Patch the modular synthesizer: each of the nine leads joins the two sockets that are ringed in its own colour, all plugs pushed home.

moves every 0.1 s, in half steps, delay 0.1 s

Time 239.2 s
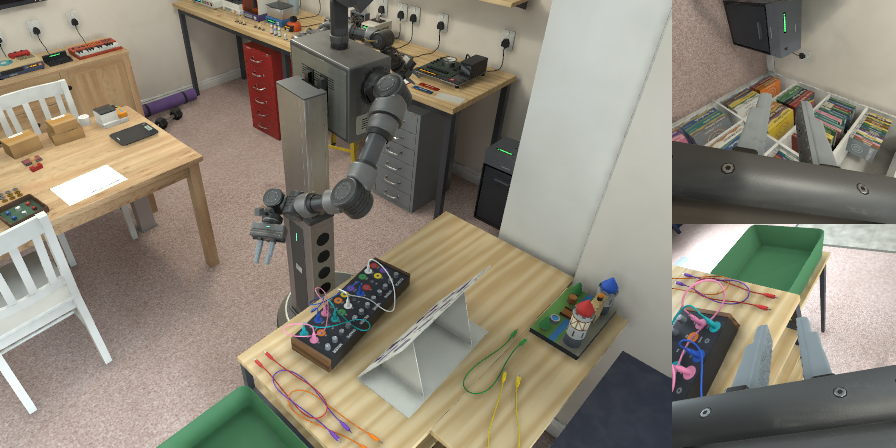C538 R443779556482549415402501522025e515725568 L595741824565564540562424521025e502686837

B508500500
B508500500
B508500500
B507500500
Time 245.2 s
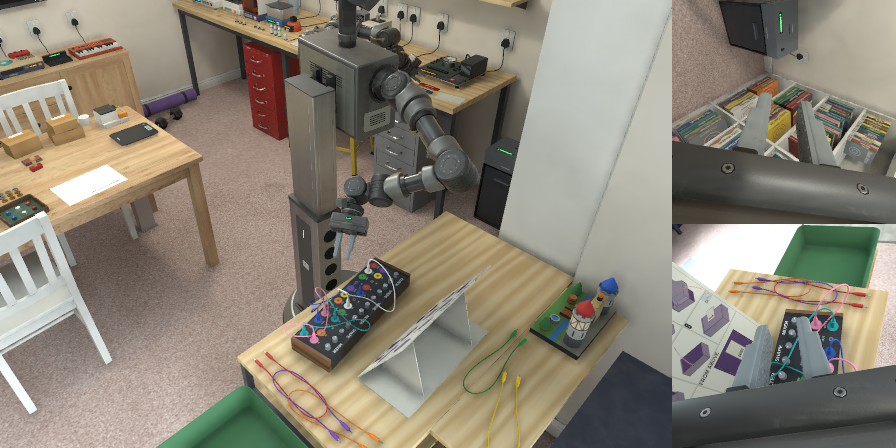C538 R506756534475553419405501530025e587696559 L601741828565564540562424521025e507686841

R516500493503500500500e518504507
R516500493e520508509
R517500492e520508509
R511498494500502500500e525516514
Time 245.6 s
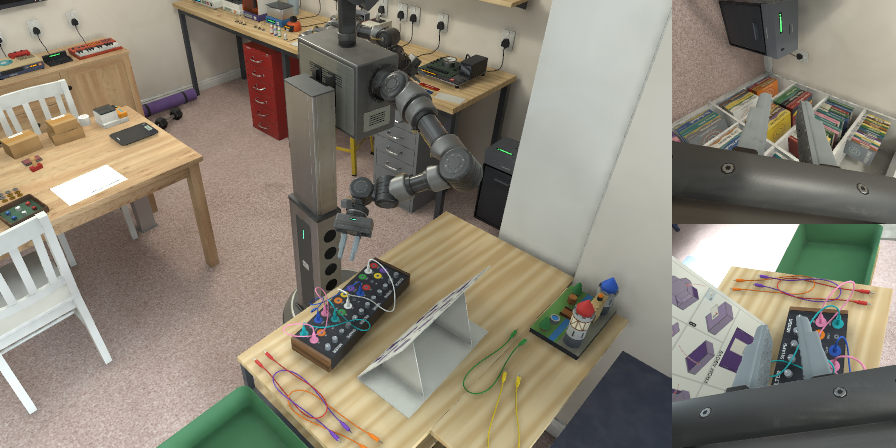C538 R509756533475554420405501530025e591697560 L601741828565564540562424521025e507686841

R511500494e532530521
R518498490e539534526
R518496487e544518527
R523496486e544500524
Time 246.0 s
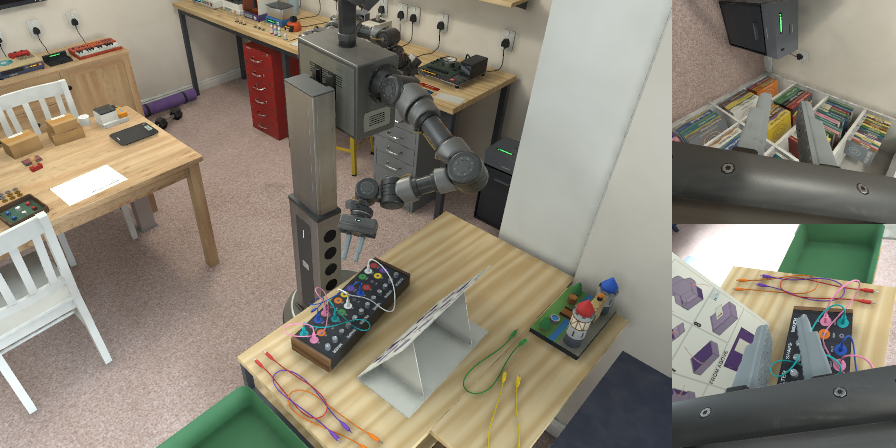C538 R512756532475554420405501531025e599702566 L601741828565564540562424521025e507686841

R527494485e534478512
R526496489500502500500
R521496490
R520500492
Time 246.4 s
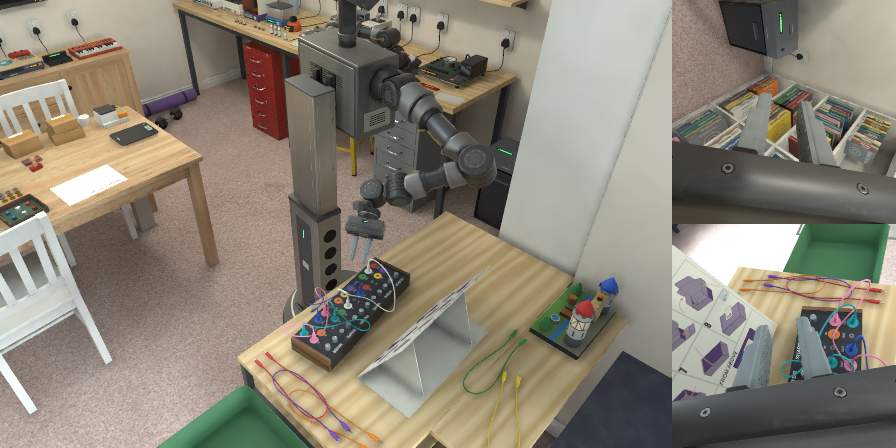C538 R518755529474554420405501532025e604696567 L601741828565564540562424521025e507686841

R518498490
R521500490501502499500
R523498489
R521500490
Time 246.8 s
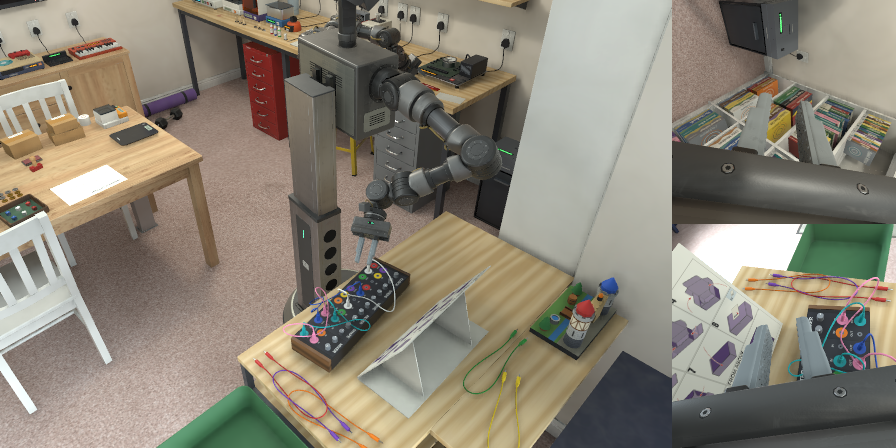C538 R522755527473555421405501533025e605688566 L601741828565564540562424521025e507686841

R523500492
R551498478503504500500e506422497 Le501500501
R591494458503506500500
R622490444503506500500
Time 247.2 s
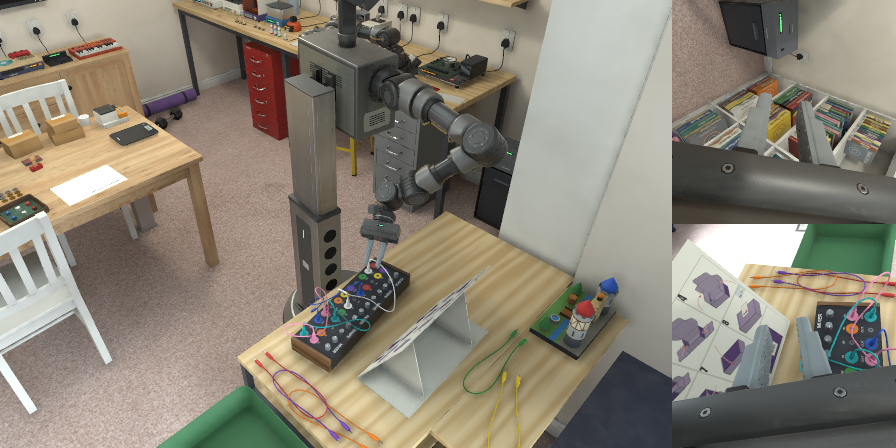C538 R532754522472556422406501535025e606672566 L601741828565564541562424521025e508686841

R628492444504506499500
R625492444504506499500
R621492446503506497500
R622492444503506497500
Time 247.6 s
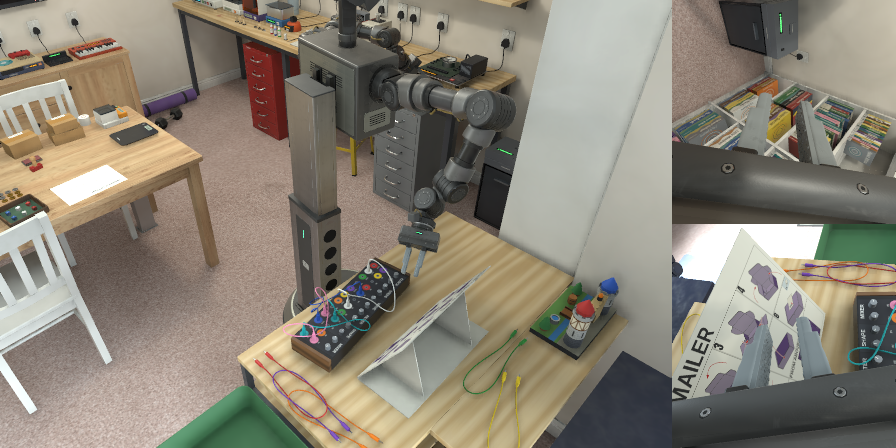C538 R559752510469558425408501539025e606653569 L601741828565564540562424521025e508686841

R622494444504506499500
R625494444503506500500
R623492446503506500500
R622492444503506500500
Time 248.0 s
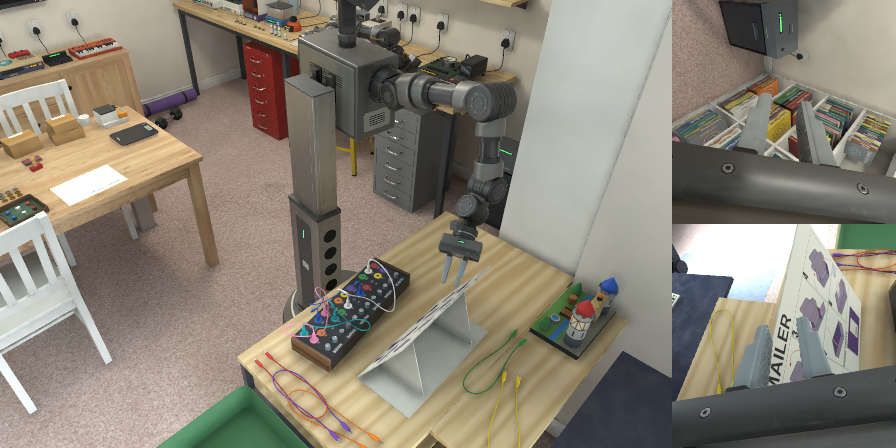C538 R585751499465560428410500543025e606651570 L601741828565564540562424521025e508686841

R621494446503506497500
R615498448501504499500
R606498451
R591504458499500499500
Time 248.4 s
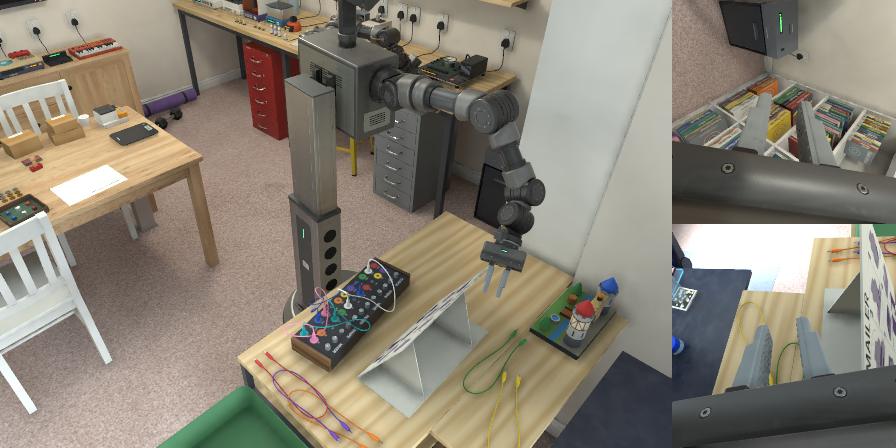C538 R609750488463562430411499546025e610661570 L601741828565564540562424521025e507686841

R572508465499500499500
R550514476
R530518485
R514514492
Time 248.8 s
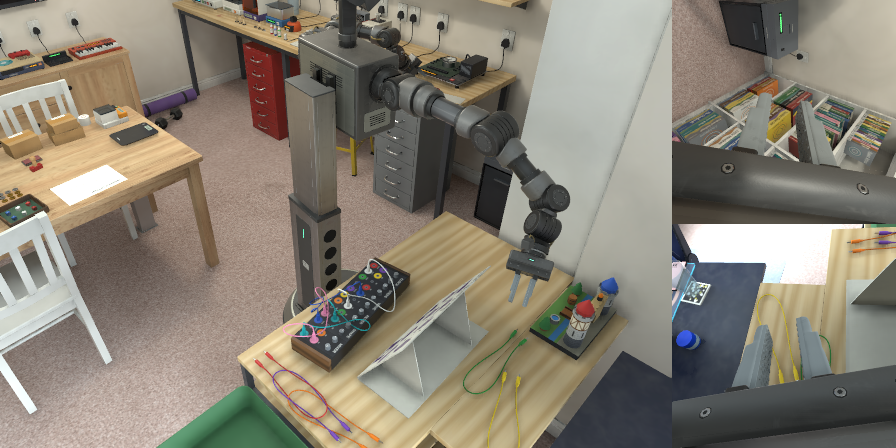C538 R621753483463562431412500547025e612677570 L601741828565564540562424521025e507686841

hold
hold
hold
hold
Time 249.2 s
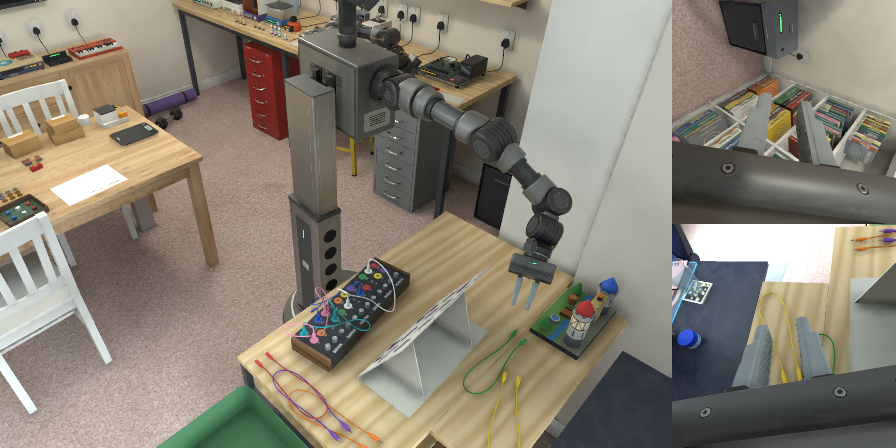C538 R621754483463561430412500547025e612679570 L601741828565564540562424521025e508686841

hold
R500502497 L500502500
R499510499e500514500 L500510500e500510500
R500520500e500522500 L500520500e500522500
R501530501e500530500 L500530500e500532500
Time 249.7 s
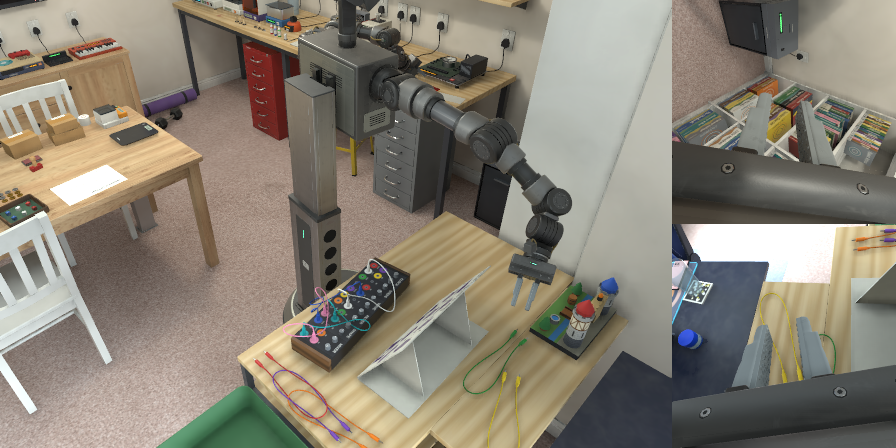C538 R621756482463561430412500547025e612681570 L601743828565564540562424521025e507688841

R501538501e500540500 L499538501e500538500
R500546500e500548500 L499548501e499544501
R500554500e500556500 L500554500e497552500
R500546500e500548500 L500546500e499546499
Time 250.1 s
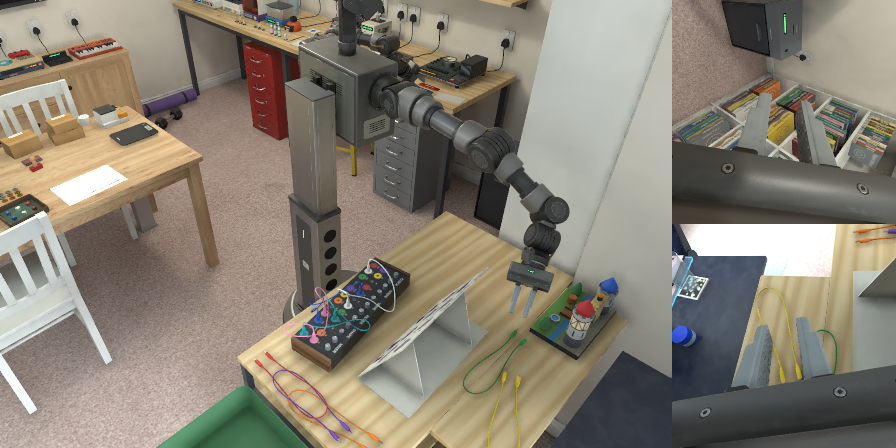C538 R621764482463561430412500547025e612691570 L601751828565564540562424521025e507697841

R500540500e500540500 L500538500e500540500
R499540499e500542500 L500542500e500542500
R499542501e500542500 L500542500e500542500
R499538501e500538500 L500540500e500538500
